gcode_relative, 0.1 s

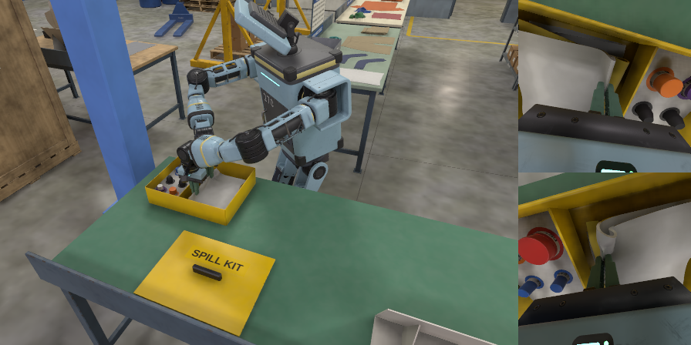R 411 -16 64, -1 0 -100, -68 73 1, 4. L 507 72 64, -1 -1 -100, 68 -73 0, 5. Base. Camera 734 1222 996, -34 -73 -59, -90 43 -1

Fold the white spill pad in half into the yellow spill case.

T1 G91 G1 X0.0 Y0.0 Z0.0 A0.0 B0.0 C0.0 S22.4
T2 G91 G1 X-0.1 Y-0.2 Z-0.9 A0.0 B0.0 C0.0 S21.6
